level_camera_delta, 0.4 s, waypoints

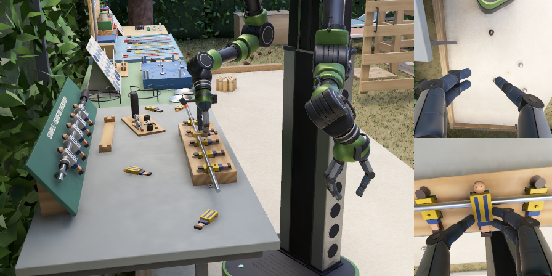R -25 605 1706, 0 100 1, -15 -1 99, 26, tips 0 -22 145, 12 22 146, -12 21 146. L 339 579 1151, 0 100 0, 99 0 14, 41, tips 0 30 146, 12 -29 147, -12 -29 146. Base. Camera 1514, -1 35 94, 100 3 0

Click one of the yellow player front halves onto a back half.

R504505497499504501485t500507498i500493498m500495499 L500500500500500500501t500499500i500500500m500501500 B500500500
